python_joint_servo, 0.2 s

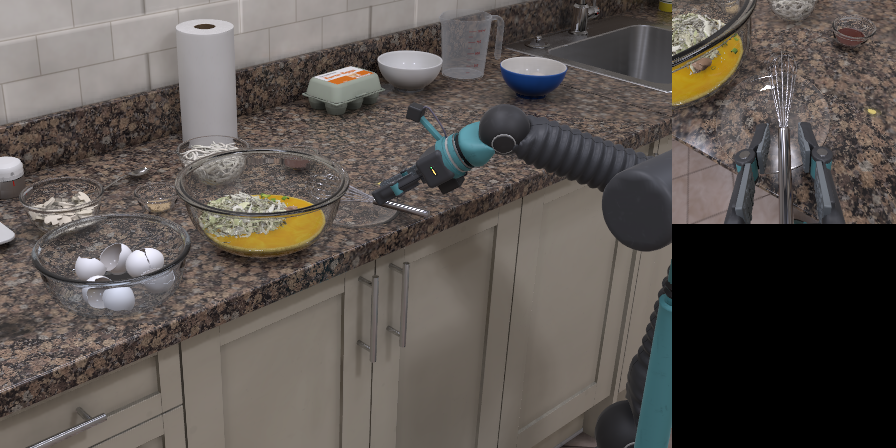R joints -45 -16 87 -18 58 -159, 420 279 959, 72 36 -59, 45 -89 0, 30. Torso joints 61. Camera -651 1357 1633, 67 -60 -44, -67 -75 1
arm.servo_j([-0.792, -0.281, 1.518, -0.313, 1.007, -2.778])
arm.gripper.move(0.030)
torso.move(0.061)

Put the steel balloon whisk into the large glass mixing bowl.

arm.servo_j([-0.789, -0.296, 1.579, -0.317, 0.966, -2.765])
